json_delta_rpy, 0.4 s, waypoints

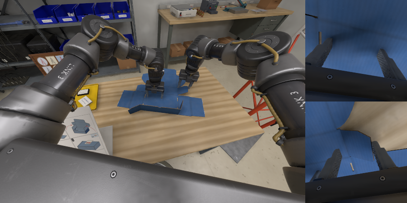R 656 -115 57, 1 6 -100, 2 -100 -6, 61. L 570 77 15, 1 0 -100, 3 -100 0, 90. Base. Head 10 54. Camera 117 11 561, 59 10 -80, 17 -98 0

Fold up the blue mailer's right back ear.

{"right": {"position": {"x": 2.7, "y": -4.3, "z": 7.9}, "rotation": {"roll": 9.6, "pitch": 0.5, "yaw": 0.5}, "grip": 0.54}, "left": {"position": {"x": 0.0, "y": 0.0, "z": -19.0}, "rotation": {"roll": -0.1, "pitch": 0.3, "yaw": -0.1}, "grip": 0.82}}
